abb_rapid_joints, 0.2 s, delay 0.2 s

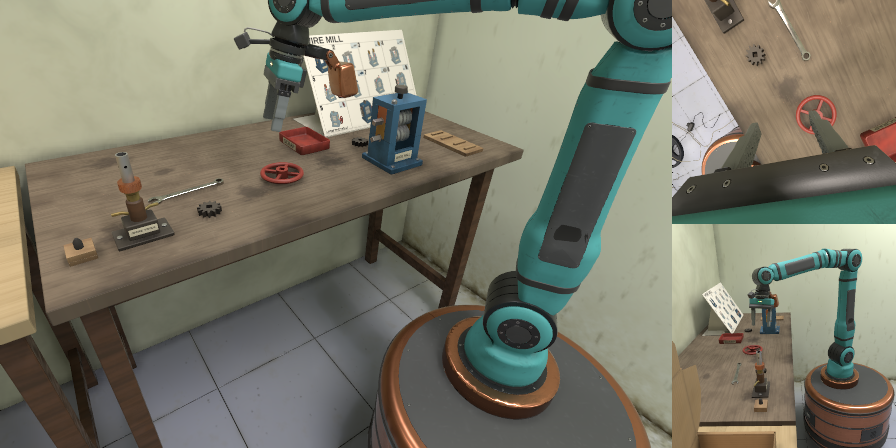R joints -56 -5 104 10 70 134, 360 502 975, -4 24 -97, 99 16 0, 68. Base. Camera -460 533 1257, 81 -18 -55, -18 -98 4
MoveAbsJ [-55.6,-5.1,104.3,10.3,70.5,133.8], vmax, fine, tool0;
g_MoveTo 67.6;
Set_base [0.0,0.0,0.0];

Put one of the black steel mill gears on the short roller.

MoveAbsJ [-63.9,0.9,104.3,14.4,60.4,134.2], vmax, fine, tool0;
Set_base [-0.1,0.1,0.0];
